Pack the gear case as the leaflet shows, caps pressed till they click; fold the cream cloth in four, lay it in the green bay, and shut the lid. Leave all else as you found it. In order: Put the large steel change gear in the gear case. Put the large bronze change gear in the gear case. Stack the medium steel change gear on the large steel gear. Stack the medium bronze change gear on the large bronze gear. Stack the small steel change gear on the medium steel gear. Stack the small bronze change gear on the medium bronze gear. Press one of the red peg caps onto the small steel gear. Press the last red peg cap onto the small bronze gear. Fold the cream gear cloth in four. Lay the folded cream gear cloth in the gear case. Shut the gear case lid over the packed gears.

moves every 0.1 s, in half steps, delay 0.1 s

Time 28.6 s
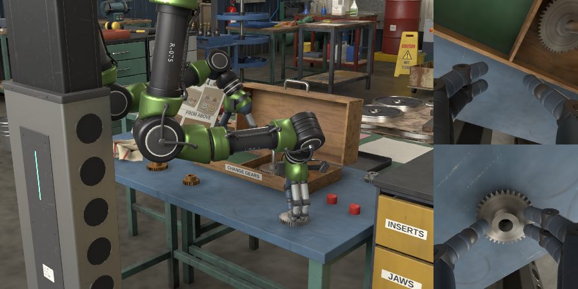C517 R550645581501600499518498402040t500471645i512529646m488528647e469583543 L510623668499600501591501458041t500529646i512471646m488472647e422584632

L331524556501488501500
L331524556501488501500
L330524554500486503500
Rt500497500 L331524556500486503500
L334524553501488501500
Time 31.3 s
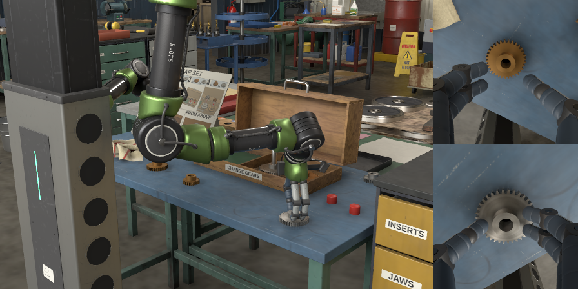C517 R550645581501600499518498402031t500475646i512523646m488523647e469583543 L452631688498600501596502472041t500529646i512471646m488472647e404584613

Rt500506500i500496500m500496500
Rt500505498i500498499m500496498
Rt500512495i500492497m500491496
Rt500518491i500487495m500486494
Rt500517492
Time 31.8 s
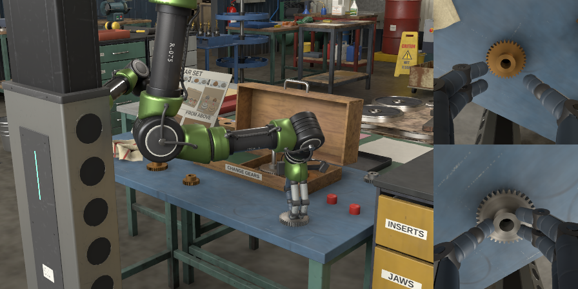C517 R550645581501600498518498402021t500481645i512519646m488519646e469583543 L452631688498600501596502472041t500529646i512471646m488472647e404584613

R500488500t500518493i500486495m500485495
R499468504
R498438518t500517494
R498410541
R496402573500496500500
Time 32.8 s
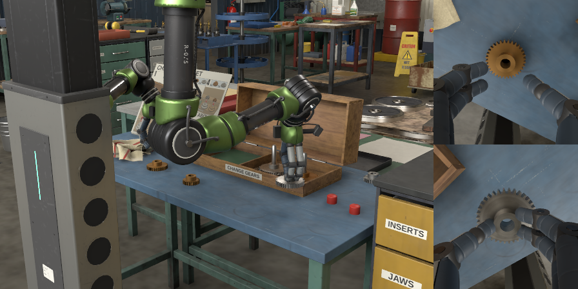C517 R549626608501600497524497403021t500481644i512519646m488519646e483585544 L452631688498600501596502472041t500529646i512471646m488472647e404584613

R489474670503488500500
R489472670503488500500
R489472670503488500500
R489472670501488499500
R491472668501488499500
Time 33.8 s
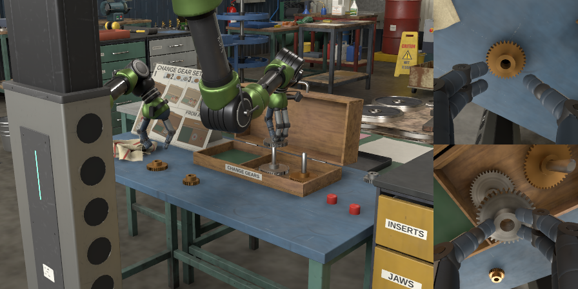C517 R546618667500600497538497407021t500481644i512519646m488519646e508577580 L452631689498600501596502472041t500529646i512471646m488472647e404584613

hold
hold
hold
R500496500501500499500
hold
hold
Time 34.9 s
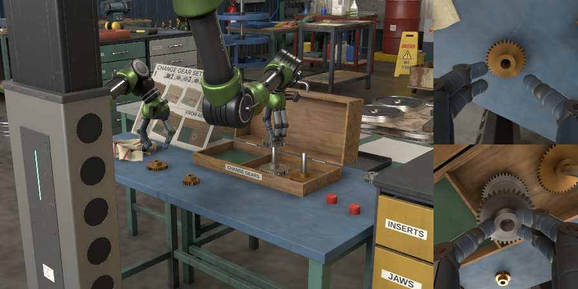C517 R545621670501600498538498408021t500481644i512519646m488519646e508577581 L452631688498600501596502472041t500529646i512471646m488472647e404584613

R499552499
R499562499
R499566499
R499556499
R499544499
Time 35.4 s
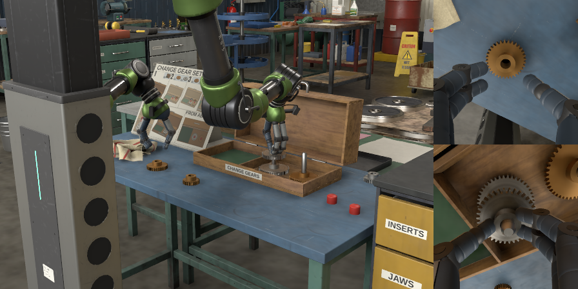C517 R545633670501600498538498408021t500481644i512519646m488519646e508577581 L452631688498600501596502472041t500529646i512471646m488472647e404584613

hold
R499510499
hold
hold
hold
R499500499t500512496i500489497m500488496 L499516499
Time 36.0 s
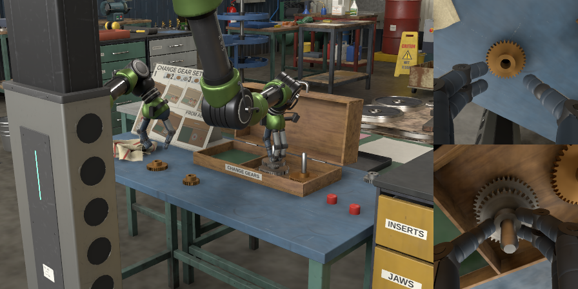C517 R545637670501600498538498408021t500481644i512519646m488519646e507577581 L452631688498600501596502472041t500529646i512471646m488472647e404584613

Rt500504499i500496499m500496499 L499534499
Rt500499500i500501500m500501500 L499552499
R499494499t500498500i500502500m500502500 L499562499
R499474499t500497500i500503500m500503500 L499562499
R500448497t500496500i500504500m500504500 L499556499
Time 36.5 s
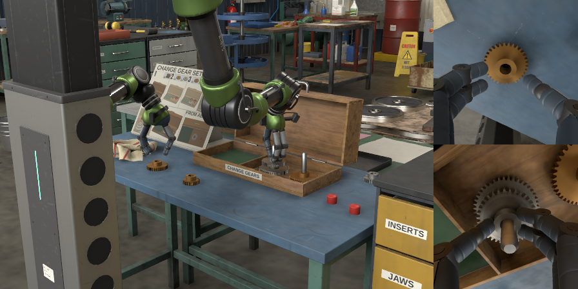C517 R545636670501600498538498408025t500479645i512521646m488521647e507577581 L452639688498600501596502472041t500529646i512471646m488472647e404584613

R501410496t500488500i500513500m500513500 L499538499500500500500
R510384487500506500500t500482500i500518500m500518500
R537390461500520500500i500515500
R569416427500538500500t500490500
R599452398499554501500 Lt500501500
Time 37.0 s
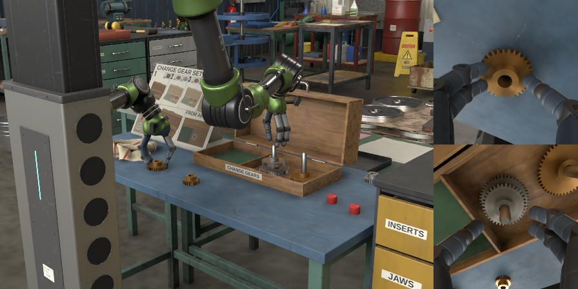C517 R548619668501600499534498406060t500461645i512538646m488538647e508577579 L452645688498600501596502472040t500529646i512471646m488472647e404584613

R616476381499562501500
R627490382500566500500
R636500390500566500500 L499502499t500501500
R648504417499562499500
R659508448499558499500
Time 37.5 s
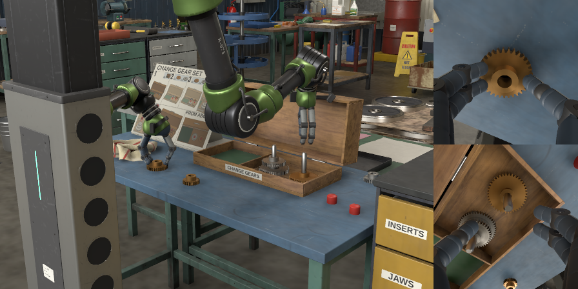C517 R571615647499600499493499400065t500459645i512540646m488540647e512579571 L452645688498600501596502472040t500529645i512471646m488472647e404584613

R667512488499550499500 Lt500502500
R669516519499542499500
R666518539499534499500
R661514547500530497500 Lt500502501
R632512541501524499500
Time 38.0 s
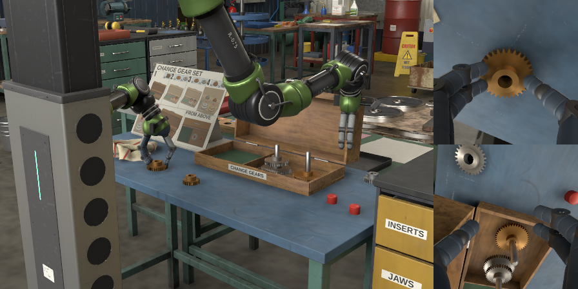C517 R606619647498600498462497408064t500459645i512540646m488540647e531568580 L452645688498600501596502472041t500529645i512471646m488472647e404584613

R599508532501518499500
R559504521
R528500512500506497500
hold
hold
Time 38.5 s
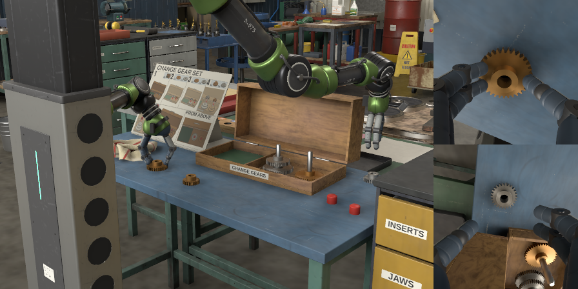C517 R619620651499600498454498411065t500458645i512540646m488540647e542558586 L452645688498600501596502472040t500529645i512471646m488472647e404584613

Lt500503501
hold
Lt500497501i500504500m500504500
Lt500488500i500511500m500512500
Lt500488500i500511500m500512500
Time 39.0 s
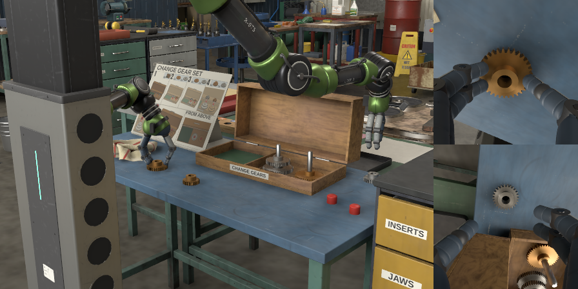C517 R620620652499600498454498411065t500458645i512540646m488540647e542558586 L452645688499600501596502472035t500527646i512475646m488475647e404584613

Lt500487499i500512500m500512500
Lt500497498i500501499m500502498
Lt500491496i500506497m500507496
Lt500484492i500511495m500512494
Li500512495m500513495
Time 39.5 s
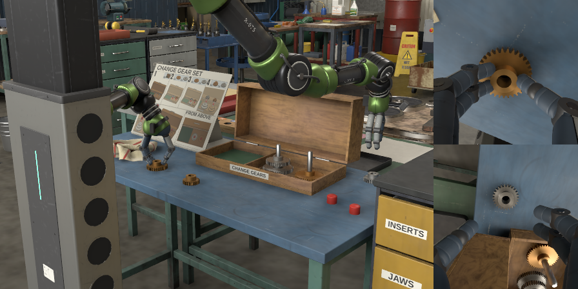C517 R620620652499600498454498411065t500458645i512540646m488540647e542558586 L452645688498600501596502472022t500520644i512480646m488480646e404584613

L499496499t500483493i500513495m500514495
L503478497t500484494i500513496
L509452494
L530418488500502500500m500515495
L553396480500504500500
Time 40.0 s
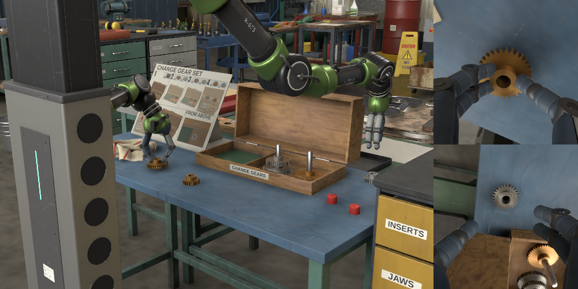C517 R619620652499600498454498411065t500458645i512540646m488540647e542558586 L453640688498600501596502472021t500519644i512481646m488480646e404584613

L588398467500510500500
L619414456499514499500
L644434447499516499500
L655446441499518499500
L659452440499518499500
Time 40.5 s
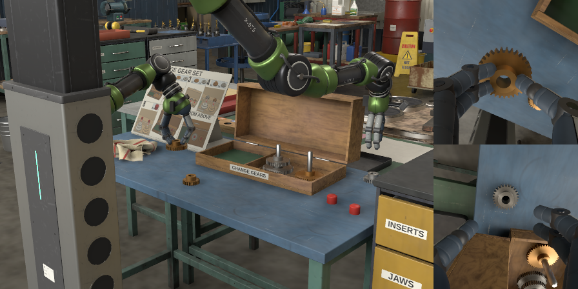C517 R620620652499600498454498411065t500458645i512540646m488540647e542558586 L475624680497600501593503464021t500519644i512481646m488480646e406585621

L661454439499520499500
L661454439500520497500
L662454437500520497500
L663454439500520497500
L663454439499520499500
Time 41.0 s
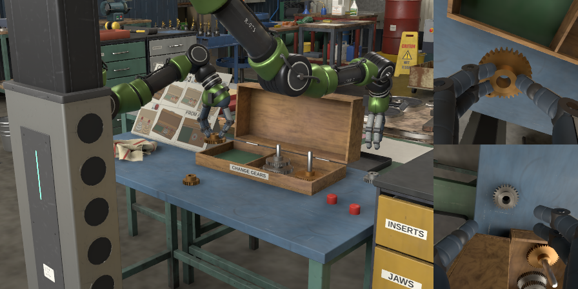C517 R620620652499600498454498411065t500458645i512540646m488540647e542558586 L507616669498600501588503452021t500519644i512481646m488480646e422584633

L662454440499518499500
L661454439499518499500
L658454441500518497500
L649456444500518497500
L624462452500516497500
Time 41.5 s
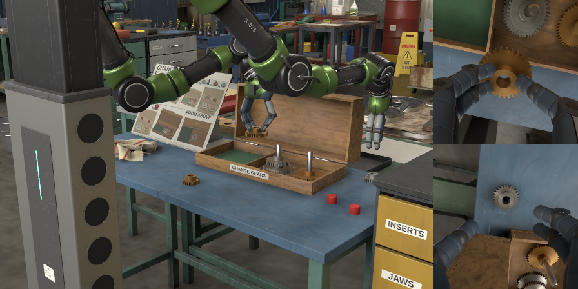C517 R620620652499600498454498411065t500458645i512540646m488540647e541558586 L538609658498600501581502441021t500519644i512481646m488480646e446576638

L594468465500512500500
L557478478
hold
hold
L499494499500500497500
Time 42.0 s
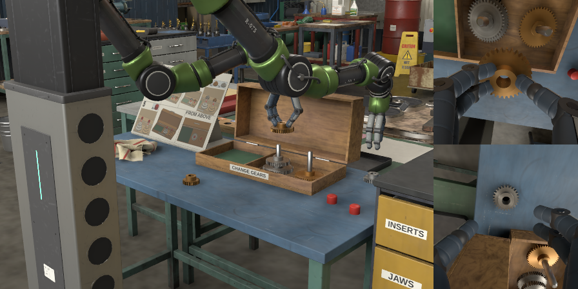C517 R620620652499600498454498411065t500458645i512540646m488540647e541558586 L551605653498600501578503437021t500519644i512481646m488480646e457570639

hold
hold
L497498500
R497508500e506506503 L497508500e503508503
R497524500e504522504 L497524500e503524503
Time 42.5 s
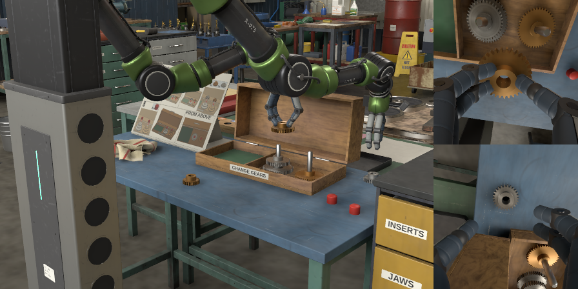C517 R620620652499600498454498411065t500458645i512540646m488540647e541558586 L551605653499600501578502437021t500519644i512481646m488480646e457571639

R496542499e504538504 L496542501e503542503
R497554500e504548504 L497552500e503550503
R497554500e504552504 L497552500e506554503
R497544500e503544503 L497540500e506546503
L497522500t500485495i500514495
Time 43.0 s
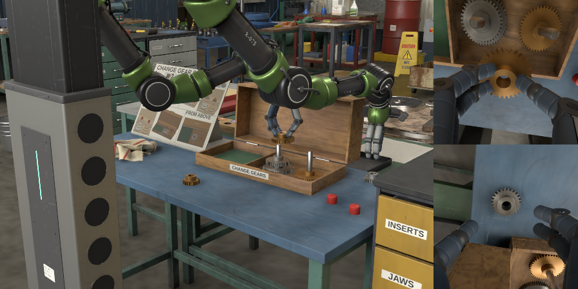C517 R620630652499600498454498411065t500458645i512540646m488540647e542567586 L550615653498600501578502437021t500519644i512481646m488480646e457580639

R496508499
hold
hold
hold
hold
L506498506
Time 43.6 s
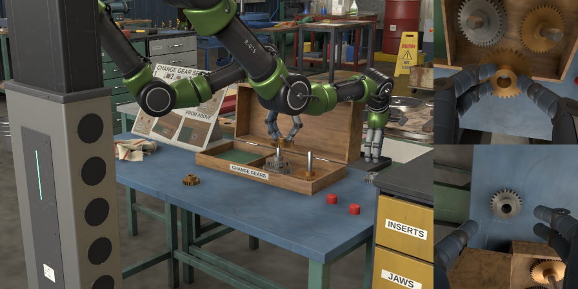C517 R620631652499600498454498411065t500458645i512540646m488540647e541569586 L550616653499600501578502437021t500520645i512482646m488481646e457582639

L517498512
L524496516
L525496517
L518496513
hold
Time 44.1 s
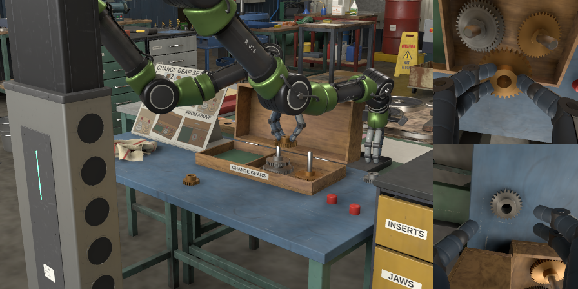C517 R620631652499600498454498411065t500458645i512540646m488540647e541569586 L554616655498600501578502437021t500520645i512482646m488481646e461579641

hold
hold
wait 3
L494496500
hold
hold
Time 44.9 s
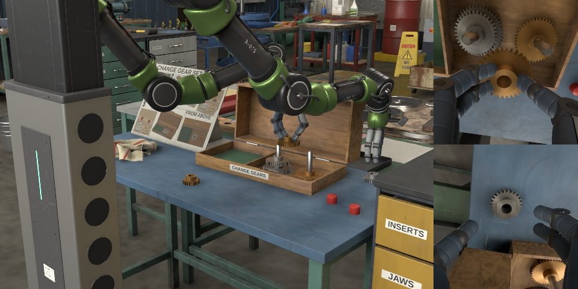C517 R620631652499600498454498411065t500458645i512540646m488540647e541569586 L555616656499600501578502437021t500520645i512482646m488481646e461579641

hold
hold
L517498495
L538500491
L564502485
L577504484
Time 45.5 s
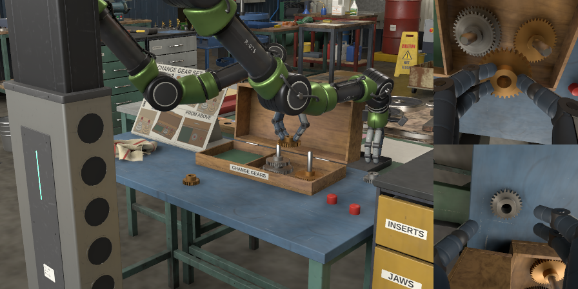C517 R620631652499600498454498411065t500458645i512540646m488540647e541569586 L558617655498600501578502437021t500520645i512482646m488481646e465576641

L574510484
L561516485
L538524491
L518528496
L504538499
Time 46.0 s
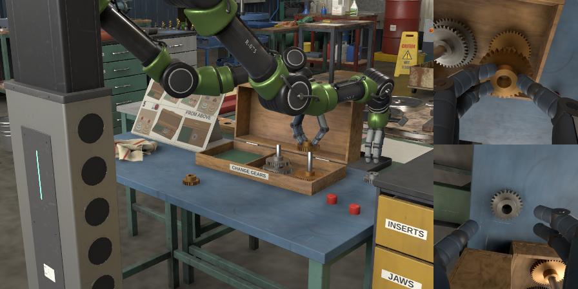C517 R620631652499600498454498411065t500458645i512540646m488540647e541569586 L571620653498600501578502437021t500520645i512482646m488481646e474568641

L499550499
L496562499
L497568500
L497560500
L497546500
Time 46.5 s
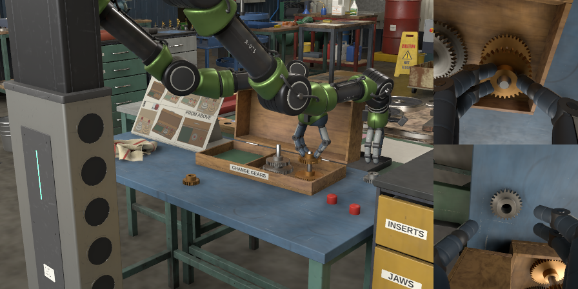C517 R620631652499600498454498411065t500458645i512540646m488540647e541569586 L571632653498600501578502437021t500520645i512482646m488481646e475567641

L497526500
hold
hold
hold
hold
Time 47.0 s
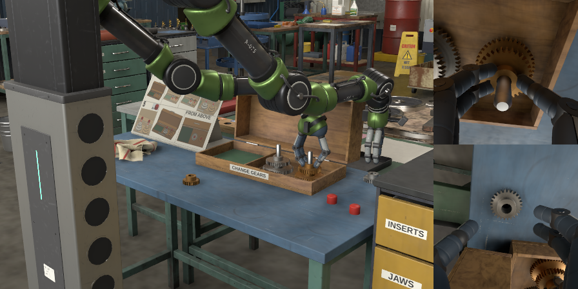C517 R620631652499600498454498411065t500458645i512540646m488540647e541569586 L571637653499600501578502437021t500520645i512482646m488481646e475567641

R497518500 L496500499t500492497i500507498m500507498
R496540499 L496502499t500501500i500501500m500501500
R496562499 L496500499t500502500i500499500m500499500
R494572497 L496496499t500503500i500497500m500497500
R496574499 L496474499t500503500i500496500m500496500
R494568497 L496446499t500508500i500491500m500492500
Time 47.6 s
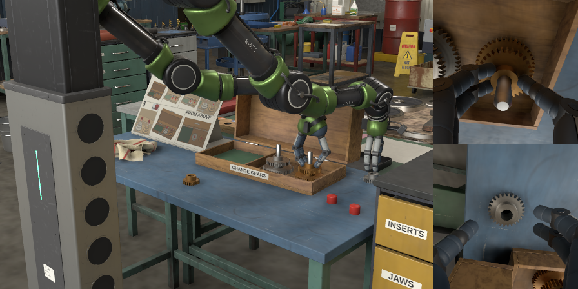C517 R619641652499600498454498411065t500458645i512540646m488540647e543568587 L571637652499600501578502437027t500523645i512479646m488478646e475567641

R496546499 L492404500t500516500i500483500m500484500
L479380501t500516500i500483500m500484500
L434398501
R494502497 L385438500i500494500
L346484499
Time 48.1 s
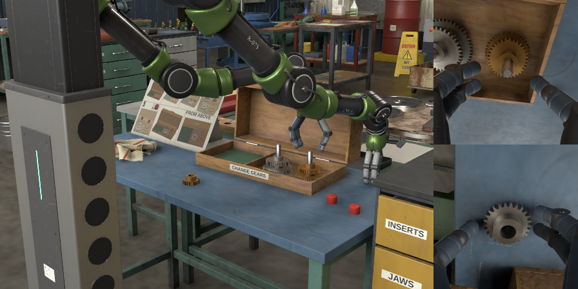C517 R620648652499600499454498411064t500459645i512540646m488540647e544566588 L567619652499600501578502437061t500540645i512461646m488461646e468574640

Rt500499501 L325512500
L315526499
L312532499499502501500
L312534499
L313534497
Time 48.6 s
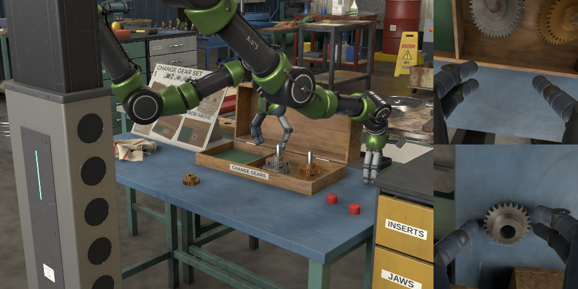C517 R620648652500600499454499411064t500459646i512540646m488540647e544566588 L534622652500600501578501437063t500541645i512460646m488460646e439591635

L313534497
L313534497
L318534499
L327532498
L354526497
